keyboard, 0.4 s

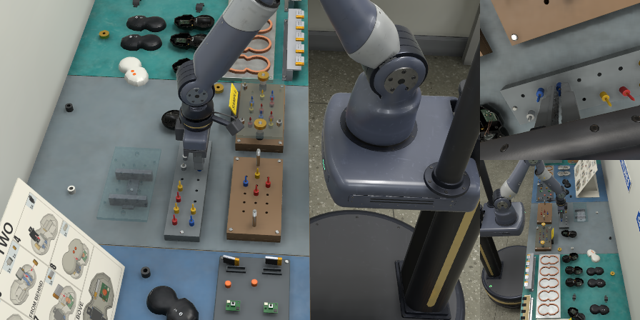R -84 1055 955, -1 100 0, -7 0 -100, 7. Base. Camera 1902, 0 74 67, 100 0 0

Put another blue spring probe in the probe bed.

> a1 r3 x7
